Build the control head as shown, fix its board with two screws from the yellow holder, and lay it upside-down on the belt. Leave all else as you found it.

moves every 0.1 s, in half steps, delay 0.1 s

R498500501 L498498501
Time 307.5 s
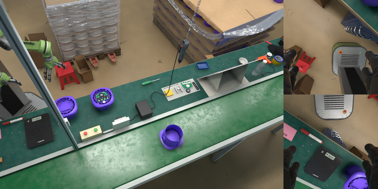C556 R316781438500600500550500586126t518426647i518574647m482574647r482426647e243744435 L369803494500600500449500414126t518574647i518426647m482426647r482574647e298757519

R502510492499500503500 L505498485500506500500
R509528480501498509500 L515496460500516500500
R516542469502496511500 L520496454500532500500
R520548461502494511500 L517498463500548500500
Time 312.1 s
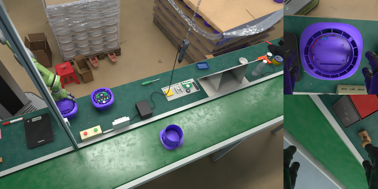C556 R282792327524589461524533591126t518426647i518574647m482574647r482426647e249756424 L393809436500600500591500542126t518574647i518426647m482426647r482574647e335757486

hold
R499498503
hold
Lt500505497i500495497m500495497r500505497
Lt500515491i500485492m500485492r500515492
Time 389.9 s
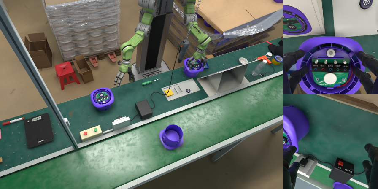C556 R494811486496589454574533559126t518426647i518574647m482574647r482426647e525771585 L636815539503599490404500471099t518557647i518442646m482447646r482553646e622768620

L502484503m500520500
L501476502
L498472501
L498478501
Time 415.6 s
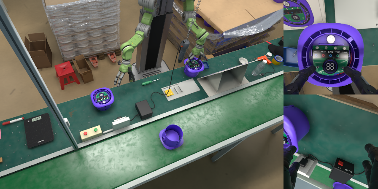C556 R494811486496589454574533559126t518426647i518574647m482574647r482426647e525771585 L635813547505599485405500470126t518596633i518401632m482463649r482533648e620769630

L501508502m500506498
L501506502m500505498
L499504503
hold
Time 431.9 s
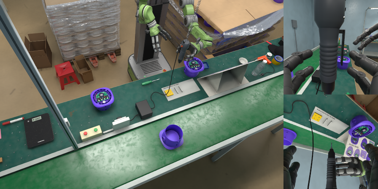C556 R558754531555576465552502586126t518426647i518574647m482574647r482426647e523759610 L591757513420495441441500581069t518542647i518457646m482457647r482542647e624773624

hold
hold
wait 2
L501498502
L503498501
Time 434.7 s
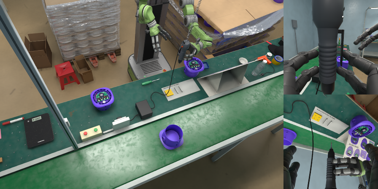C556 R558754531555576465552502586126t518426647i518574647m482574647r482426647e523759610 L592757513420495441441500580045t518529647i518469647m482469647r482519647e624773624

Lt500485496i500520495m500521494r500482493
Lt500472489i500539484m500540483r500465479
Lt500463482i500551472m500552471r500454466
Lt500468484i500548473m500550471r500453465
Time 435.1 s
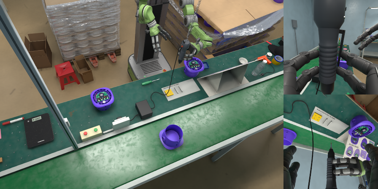C556 R558754531555576465552502586126t518426647i518574647m482574647r482426647e523759610 L592757513420495441441500580035t518523646i518472646m482472646r482517646e624773624

hold
Lr500454466
hold
hold
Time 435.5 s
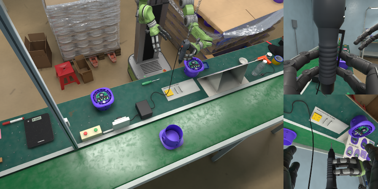C556 R558754531555576465552502586126t518426647i518574647m482574647r482426647e523759610 L592757513420495441441500580035t518523645i518472646m482472646r482516646e624773624

hold
hold
hold
Lt500473488i500545477
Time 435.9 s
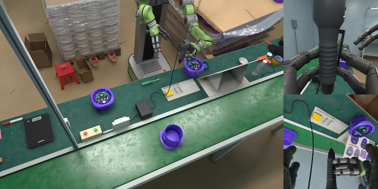C556 R558754531555576465552502586126t518426647i518574647m482574647r482426647e523759610 L592757513420495441441500580035t518523645i518472646m482472646r482516646e624773624

Lt500515501i500501499
Lt500528500i500485500
Lt500530500
Lt500527497i500484499
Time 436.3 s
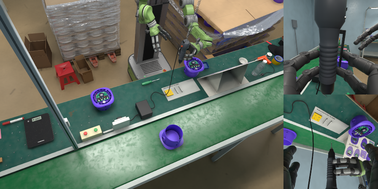C556 R558754531555576465552502586126t518426647i518574647m482574647r482426647e523759610 L592757513420495441441500580058t518541646i518467646m482472646r482516646e624773624

Lt500501500i500496500
Lt500490500i500504500
hold
hold
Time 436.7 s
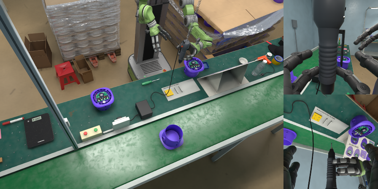C556 R558754531555576465552502586126t518426647i518574647m482574647r482426647e523759610 L592757513420495441441500580075t518550645i518458646m482472646r482516646e624773624

hold
hold
Lt500497501i500510501
Li500513501
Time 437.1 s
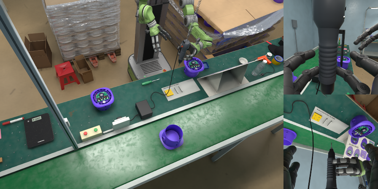C556 R558754531555576465552502586126t518426647i518574647m482574647r482426647e523759610 L592757513420495441441500580065t518543645i518462646m482472646r482516646e624773624

hold
hold
Li500509499
Li500513498
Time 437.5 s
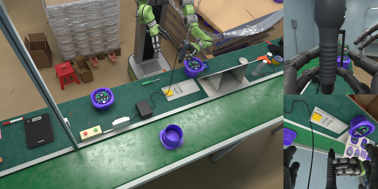C556 R558754531555576465552502586126t518426647i518574647m482574647r482426647e523759610 L592757513420495441441500580054t518540646i518471647m482472646r482516646e624773624

Li500517497
hold
Li500504499
Li500505498m500548472
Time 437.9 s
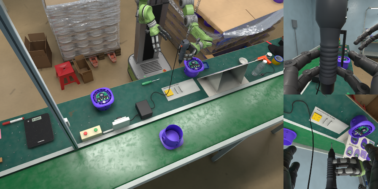C556 R558754531555576465552502586126t518426647i518574647m482574647r482426647e523759610 L592757513420495441441500580051t518540646i518474648m482473646r482517646e624773624

Li500507497
Li500509496
Li500511496
Li500514496
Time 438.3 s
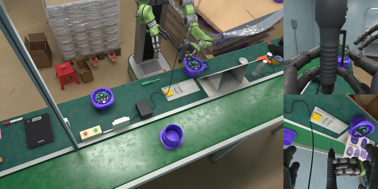C556 R558754531555576465552502586126t518426647i518574647m482574647r482426647e523759610 L592757513420495441441500580052t518540646i518473646m482473646r482517646e624773624

hold
Li500506501
Li500509501
Li500511501
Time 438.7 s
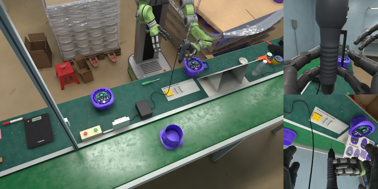C556 R558754531555576465552502586126t518426647i518574647m482574647r482426647e523759610 L592757513420495441441500580052t518540646i518472647m482473646r482517646e624773624

Li500514499
Li500518496
Li500518495
hold
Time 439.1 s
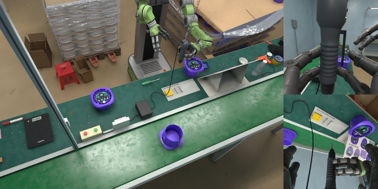C556 R558754531555576465552502586126t518426647i518574647m482574647r482426647e523759610 L592757513420495441441500580050t518540646i518474649m482474646r482517646e624773624

hold
hold
hold
R497518488501494502500e499514477 L495514492502488499500e501498497
R493536471500490504500 L489530479504476500500e480514520
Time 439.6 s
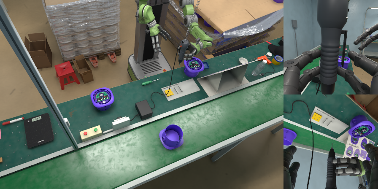C556 R558755531555576465551502586126t518426647i518574647m482574647r482426647e523760608 L592757512420495440440500580050t518540646i518475649m482474646r482518646e623772625

R489548457500486504500e497524454 L483540470506468498500e486512516
R489556453502486503500e498514471 L482540469507466496500e473520524
R489558450502484506500e497508462 L481542470508464497500e485512514
R490560452502484506500e500506474 L481544470508464497500e473512517
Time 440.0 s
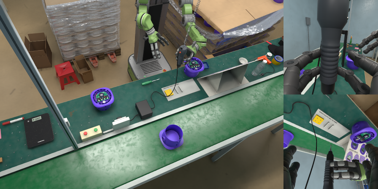C556 R557765523556578472543502590126t518426647i518574647m482574647r482426647e522762602 L589764506433499425425498567049t518540646i518475648m482474646r482518646e619775628

R489560450500484507500e497502459 L482544469510464496500
R489562450502484506500e499504453 L485546469508466497500
R488562448502484506500e497506450 L484550468508466497500
R488562448500484507500e497510447 L482556469508466497500
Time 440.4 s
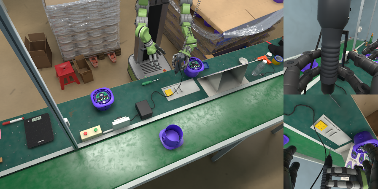C556 R554778511555581481531502595126t518426647i518574647m482574647r482426647e521762592 L586774498454504411411496545049t518540646i518476648m482475646r482519646e614777631

R489558450499484506500e497512447 L486566478506474498500e484486494
R491556453499486506500 L491578489505484497500
R492552458499488506500 L497582495503490498500
R494546461499488506500 L500580500
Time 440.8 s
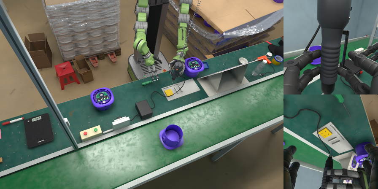C556 R552792500554583489518501598126t518426647i518574647m482574647r482426647e520763580 L583788492472508404404496528048t518540646i518476648m482475646r482519646e609776629

R495542465500490504500 L501574502
R496536472500492504500 L501562502
R495530477499492506500 L501546502
R496522483498494504500e501512476 L502536503e500506496
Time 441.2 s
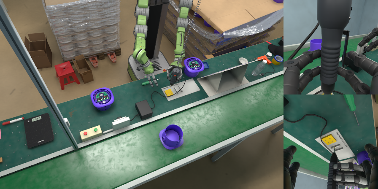C556 R550802491552585495509501600126t518426647i518574647m482574647r482426647e520764570 L583804492474508404403496526048t518540646i518476648m482475646r482519646e609787628

R497510492 L502520503
hold
hold
R502498503500500500500
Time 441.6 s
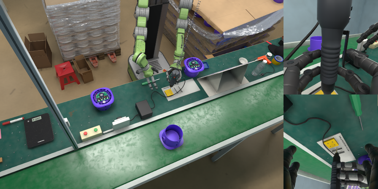C556 R549804490551586495507501600126t518426647i518574647m482574647r482426647e520766568 L583807492474508404403496526048t518540646i518476648m482475646r482519646e609787628

hold
L500506500
L499512498497502502500
L500510500492502503500
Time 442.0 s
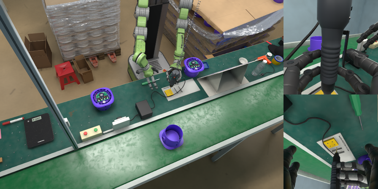C556 R550804490551586495507501600126t518426647i518574647m482574647r482426647e520765568 L583807492474508404404496526048t518540646i518476648m482475646r482519646e609788628

L499506503488502503500
L501508502486500504500
L503508501486498504500
L504508502486498504500
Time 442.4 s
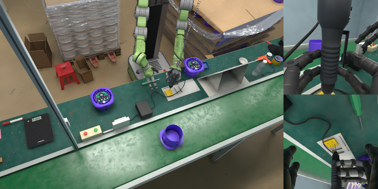C556 R550804490551586495507501600126t518426647i518574647m482574647r482426647e520765568 L583809492473497404404495527048t518540646i518476648m482475646r482519646e609788626

L505506504490498504500
hold
hold
hold
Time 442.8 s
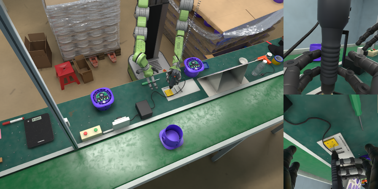C556 R550804490551586495507501600126t518426647i518574647m482574647r482426647e520765568 L584810492474491404404495527049t518540646i518476648m482475646r482519646e608787625

L500498500506500498500
L502496499512500497500
L502494499512502497500
L504498500512500497500
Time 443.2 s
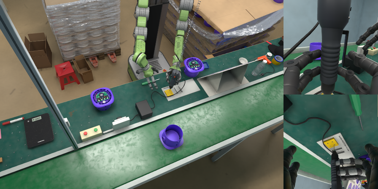C556 R550804490551586495507501600126t518426647i518574647m482574647r482426647e520765568 L583809492473497404404495527049t518540646i518476648m482475646r482519646e609788626

L504496500
hold
hold
hold
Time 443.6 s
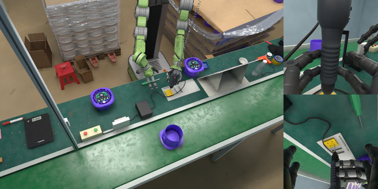C556 R550804490551586495507501600126t518426647i518574647m482574647r482426647e520765568 L584809492474501404404495526049t518540646i518476648m482475646r482519646e609788627

L496504505496502500500
L497506507489500502500
L502504506
hold
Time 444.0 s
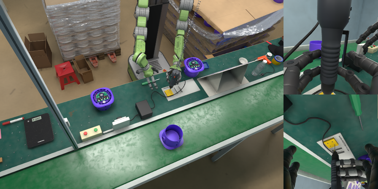C556 R550804490551586495507501600126t518426647i518574647m482574647r482426647e520765568 L584809492474496404404495527049t518540646i518476648m482475646r482519646e609788626

hold
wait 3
R501500502 L501502502
R501502502e501506497 L501504502
R501504502e501508497 L501504502
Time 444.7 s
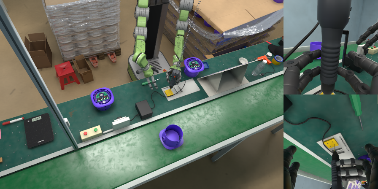C556 R550805490551586495507501600126t518426647i518574647m482574647r482426647e520766568 L584809492474496404404496527049t518540646i518476648m482475646r482519646e609788626

Re502504499
hold
hold
hold
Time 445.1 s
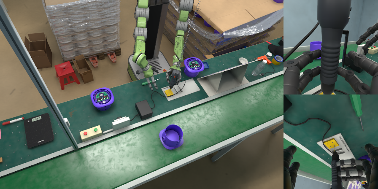C556 R550805489551586495507501600126t518426647i518574647m482574647r482426647e520767568 L584810492474496404404495527049t518540646i518476648m482475646r482519646e609789626

L501502502
hold
hold
hold
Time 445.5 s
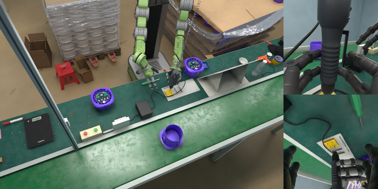C556 R550805489551586495507501600126t518426647i518574647m482574647r482426647e520767568 L584810492474496404404496527049t518540646i518476648m482475646r482519646e609789626

L501500502
R500492504e501496497 L501494502e498490494
R500486504e501490497 L501488502e498484494
R501488502 L501488502e498486494
